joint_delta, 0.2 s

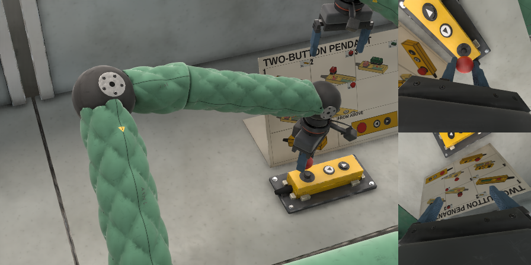R joints 111 43 -89 88 -75 106 -132, 823 -254 314, 0 0 -100, 0 100 0, 110. L joints 117 12 -109 105 113 -73 132, 644 -155 109, 0 1 -100, -73 68 0, 35. Torso joints 478. Camera -265 303 1222, 68 -14 -72, -16 -99 3

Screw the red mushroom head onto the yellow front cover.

L496487497498496510509465
